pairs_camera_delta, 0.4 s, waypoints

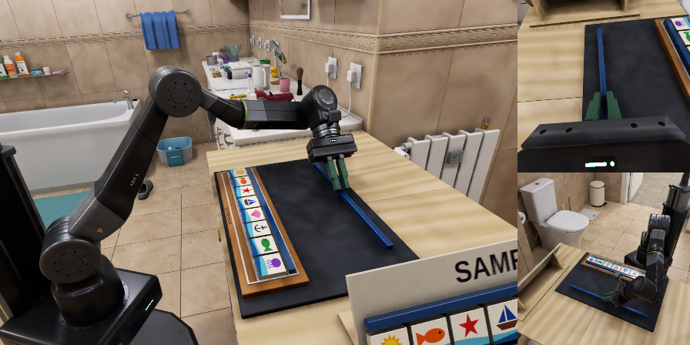R 198 31 758, 19 94 -28, -98 14 -16, 11. Base. Camera 430, -6 -89 -45

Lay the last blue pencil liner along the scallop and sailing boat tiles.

position x=-72 y=-14 z=-30 rotation rx=+0.2 ry=+0.1 rz=-0.2 grip=-11 | base forward=+0 left=+0 turn_left=+0.1
